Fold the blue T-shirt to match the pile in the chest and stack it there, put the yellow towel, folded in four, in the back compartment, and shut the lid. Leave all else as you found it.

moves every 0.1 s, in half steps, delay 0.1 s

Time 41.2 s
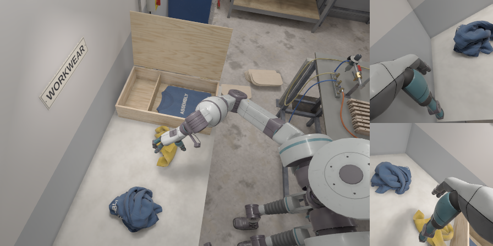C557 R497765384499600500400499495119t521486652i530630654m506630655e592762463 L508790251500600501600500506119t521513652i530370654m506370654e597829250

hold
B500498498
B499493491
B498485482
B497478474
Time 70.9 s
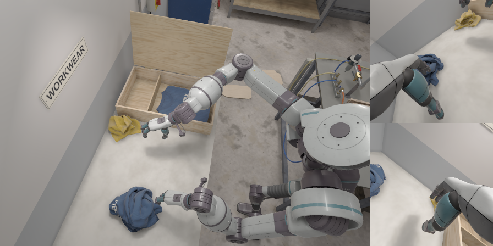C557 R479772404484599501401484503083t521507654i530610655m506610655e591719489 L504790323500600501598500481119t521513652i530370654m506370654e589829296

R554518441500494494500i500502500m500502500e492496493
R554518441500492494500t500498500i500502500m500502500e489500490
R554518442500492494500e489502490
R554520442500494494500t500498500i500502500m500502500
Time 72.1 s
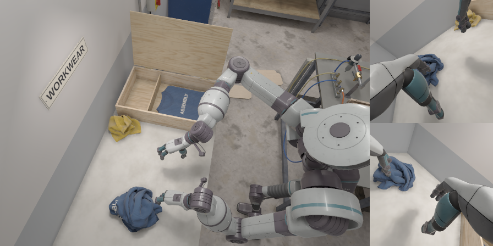C557 R501780381492600500401492494089t521503654i530613655m506613655e587720485 L504790323500600501598500481119t521513652i530370654m506370654e589829296

Re501492498 L500504500e509496486
R500502500e503486499 Le515490493
Re505484498 L502502501e524486498
R501504503e506482496 Le531482496
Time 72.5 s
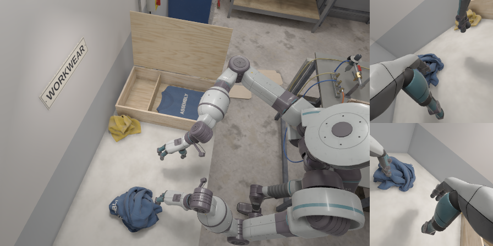C557 R500780380492600500401492494089t521503654i530613655m506613655e587718484 L504790322500600501598500481119t521513652i530370654m506370654e592827294

R500504500e506478494 L500504500e536476493
Re507476492 Le541472493
Re509472493 Le545468492
R502504501e510470491 L502504501e545466492
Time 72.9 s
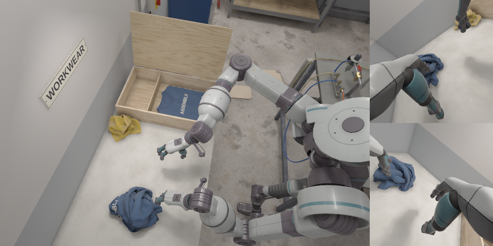C557 R500780380492600500401492494089t521503654i530613655m506613655e588712482 L504790322500600501598500481119t521513652i530370654m506370654e600821292

R502504501e510468489 Le545464492
Re511468487 Le544464494
Re513466486 Le541460493
Re514468484 L503502499e541460493
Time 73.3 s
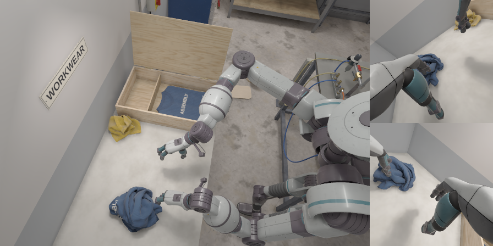C557 R500780380492600500401492494089t521503654i530613655m506613655e591705479 L504790323500600501598500481119t521513652i530370654m506370654e609813291

Re514470484 Le535464495
R502500501e513474486 L501500498e528468497
R502500501e513478488 L500500500e522474497
R500496500e510482489 L500496500e516478497
